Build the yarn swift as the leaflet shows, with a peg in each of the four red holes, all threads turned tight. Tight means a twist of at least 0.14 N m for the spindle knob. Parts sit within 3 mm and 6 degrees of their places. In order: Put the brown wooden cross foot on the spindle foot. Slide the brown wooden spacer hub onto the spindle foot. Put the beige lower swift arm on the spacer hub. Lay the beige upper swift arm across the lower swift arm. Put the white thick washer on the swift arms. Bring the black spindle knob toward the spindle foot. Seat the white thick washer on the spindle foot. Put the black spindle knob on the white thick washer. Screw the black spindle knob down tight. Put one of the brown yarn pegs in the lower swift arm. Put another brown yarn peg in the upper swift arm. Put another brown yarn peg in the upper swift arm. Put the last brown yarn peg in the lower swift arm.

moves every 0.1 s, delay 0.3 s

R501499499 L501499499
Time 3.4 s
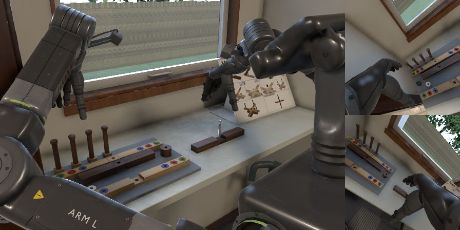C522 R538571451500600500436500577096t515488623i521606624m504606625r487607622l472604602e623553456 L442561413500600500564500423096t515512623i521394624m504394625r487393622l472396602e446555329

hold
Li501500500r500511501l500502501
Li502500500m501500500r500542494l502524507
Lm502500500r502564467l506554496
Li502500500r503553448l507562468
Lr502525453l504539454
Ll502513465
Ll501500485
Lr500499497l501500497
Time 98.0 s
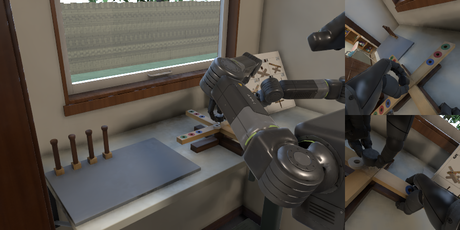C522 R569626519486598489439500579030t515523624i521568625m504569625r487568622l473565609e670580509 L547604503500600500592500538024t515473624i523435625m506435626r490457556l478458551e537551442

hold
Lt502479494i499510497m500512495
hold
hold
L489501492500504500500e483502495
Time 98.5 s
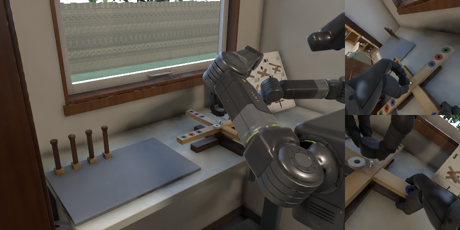C522 R569626519486598489439500579030t515523624i521568625m504569625r488568622l473565609e670580509 L548598503500600500592500538024t515473624i523435625m506435626r490457556l478458551e539547441

L478502484500509500500e465500486
L465503475500515500500e450496476
L460503471500518500500e449491468
L458503470500519500500
L458503469500520500500
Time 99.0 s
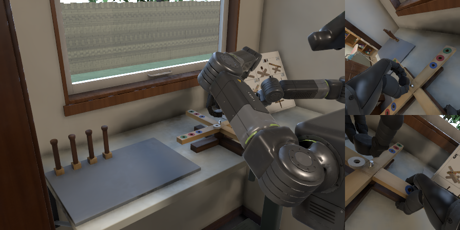C522 R569626519486598489439500579030t515523624i521568625m504569625r488568621l473565609e670580509 L545599501500600500594500535024t515474624i523435625m507435625r490457556l478458551e532547439

L457504469500520500500
L457504469500519500500
L457504469500519500500e459503449
L457504469500520500500e464505448
L457504469500520500500e466509444
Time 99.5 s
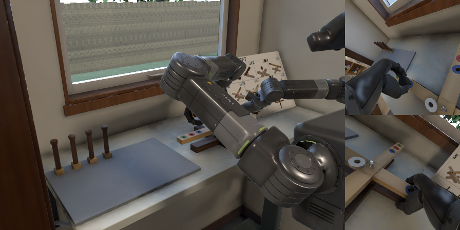C522 R569626519486598489439500579030t515523624i521568625m504568625r488568621l473565609e670580509 L524601487500600500600500501024t515474624i523435625m507435625r490457556l478458551e508544420

L458505470500519500500e470513444
L461508472500519500500
L466513475500519500500
L474525480500514500500
L480533485500507500500
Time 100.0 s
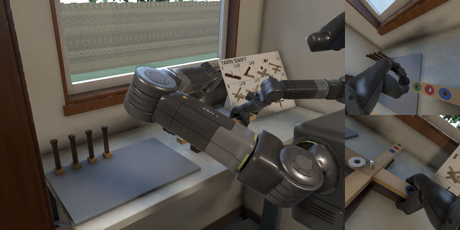C522 R569626519486598489439500579030t515523624i521568625m504568625r488568621l473565609e670580509 L503604472500600500595500469024t515474624i523435625m507435625r490457556l478458551e490548394

L489533492500502500500
L496527496t503478493
L500518499
L500512499e499502500
L501508499
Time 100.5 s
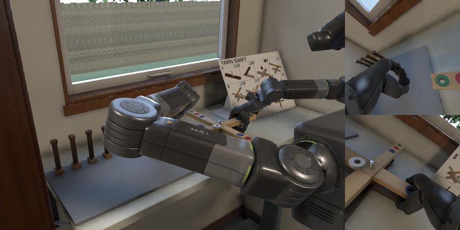C522 R569626519486598489439500579030t515523624i521568625m504568625r488568621l473565609e670580508 L490616463500600500587500451024t515474624i523435625m507435625r490457556l478458551e482558378

L501506499t501484496i499508498m499509497
Rt502534488m500491497r501494498 L501504499t500494499i500503499m500503499
L500502499500501500500t500501500i500499500m500499500
Lt500501500
Lt500501500i500498500m500498500
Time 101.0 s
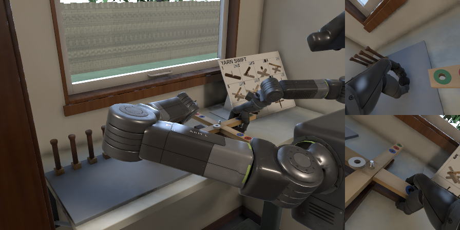C522 R569626519486598489439500579030t515523624i521568625m504568625r488568621l473565609e670580509 L490623463500600500587500451024t516474624i523435625m506435625r490457556l478458551e482561378

Lt500502500i500497500m500498500
Lt500505500i500494500m500493500r500501501l500501501
Lt500508499i500491500m500491499r500501502l500500503
Lt500506500m500493500r500502506l500501504
Lm500496500r500501504l501503504
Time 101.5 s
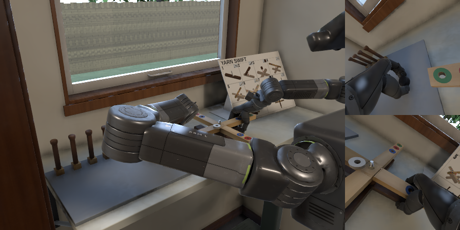C522 R569626519486598489439500579030t515523624i521568625m504568625r488568621l473565609e670580509 L490624463500600500587500450029t516476625i524433625m506432626r490457556l478458551e481561378

L501497500r500501507l501502505
L501489499t500499500r500501505l500500503
L501479499l500500503
L500468499
L500460500r500500501e504484496
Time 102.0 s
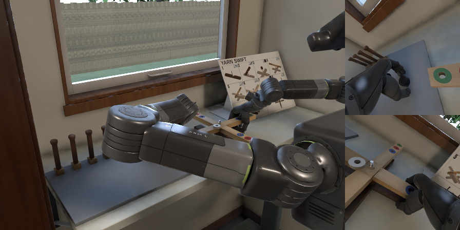C522 R569626519486598489439500579030t515523624i521568625m504568625r488568621l473565609e670580509 L490623463500600500587500450045t515484625i524424625m506424625r490459562l478461556e481561378

L500455500l501500501e505483497
L501456499e506482498
L501466499
L501476500
L501488499
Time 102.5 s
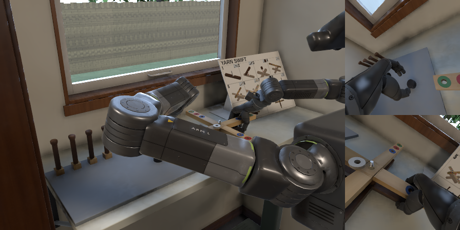C522 R569626519486598489439500579030t515523624i521568625m504568625r488568621l473565609e670580508 L490608463500600500587500450044t515483624i524424625m506423625r490460566l478461559e483555376

hold
hold
hold
hold
hold
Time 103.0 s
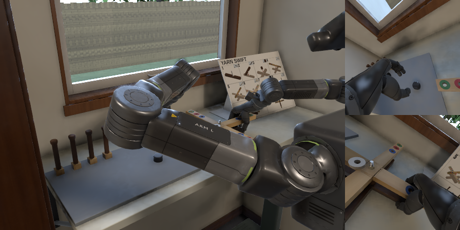C522 R569626519486598489439500579030t515523624i521568625m504568625r488568621l473565609e670580509 L490598463500600500587500450044t515483624i524424625m507423625r490460566l479461560e484552376

L501499500
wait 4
Lt499503500i499496501m499505498
Lt499512501i497486502m499520487
Lt499522500i495477500m499528471
Lt500523499i494477498m500527458
Lt501519498i494484497m501513464
Lm501505481
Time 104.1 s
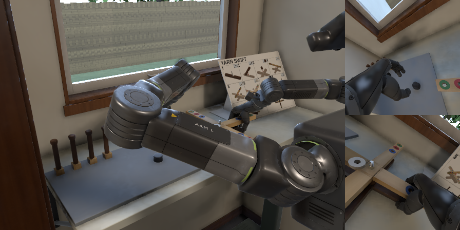C522 R569626519486598489439500579030t515523624i521568625m504568625r488568621l473565609e670580509 L490598463500600500587500450047t515486625i523419626m506430622r490460566l479461560e484552376

Lm500502493
Lm500500496
hold
Lm500499498
L503499501t500492501i500503501
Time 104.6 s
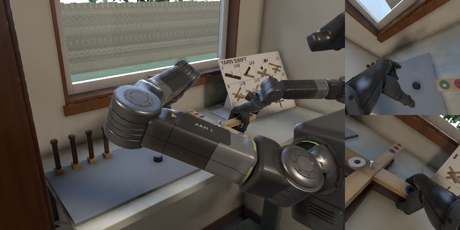C522 R569626519486598489439500579030t515523624i521568625m504568625r488568621l473565609e670580509 L490598463500600500587500450071t515512623i515395624m506456578r490460566l479461560e484552376

L511500506t500487501i500509501
L522502512500499500500t500485500i500512501
L534503520t500488495i500512498
L543503525t500488488i500511491e514487541
L547503528500499500500t500488484i500512484e518487546
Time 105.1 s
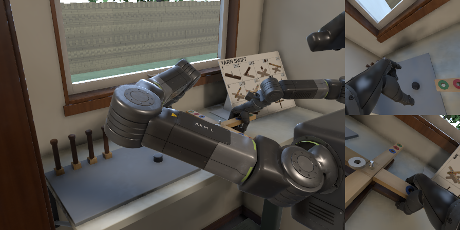C522 R569626519486598489439500579030t515523624i521568625m504568625r488568621l473565609e670580509 L492598464500600500587500450063t516505624i515399625m506456574r490460566l479461560e484551377

L547504528t500491487i501511485e522488547
L547505528500499500500i501508491e524492547
L546504528t500497497i500503496e526494545
L547503528t500499500i500499500e528496544
L547504527500499500500t500495499i500503499m500500499r500500499l500500499e531497543
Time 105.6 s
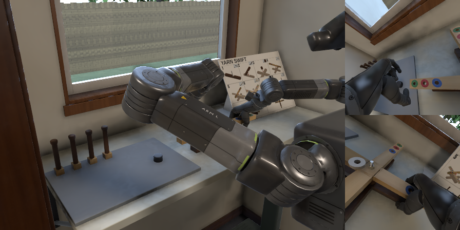C522 R569626519486598489439500579030t515523624i521568625m504568625r488568621l473565609e670580509 L511601476500600500587500452032t516485609i516421611m506456574r490460566l479461560e491546397

L545504526t500498500i500502500m500501500r500501500l500501500e533499541
L542503525501499500500t500497499i500504499m500500499r500500499l500500499e532501536
L534503520t501501500i500499500m500500501r500500501l500500501e527502528
L523502513i500499500
L511500506t500501500
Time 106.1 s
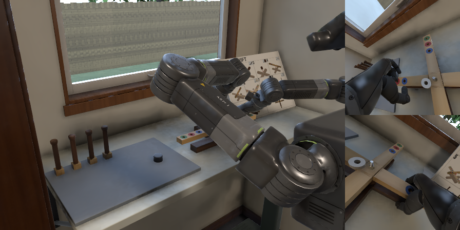C522 R569626519486598489439500579030t515523624i521568625m504568625r488568621l473565609e670580509 L534603490500600499588500453024t516480606i516426608m506456574r490460566l479461559e506544418

hold
hold
hold
hold
hold
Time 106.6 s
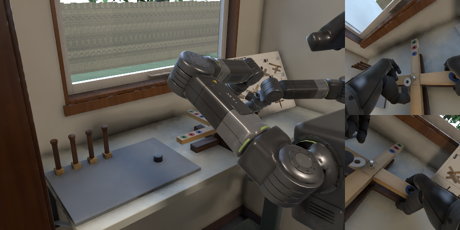C522 R569626519486598489439500579030t515523624i521568625m504568625r488568621l473565609e670580509 L544604497500600500588500453025t516481606i516425607m506456575r490460567l478461560e514544426

L499498498
hold
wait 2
L499511499
L499522499
Rt503534488m501491496r500495498 L499526499
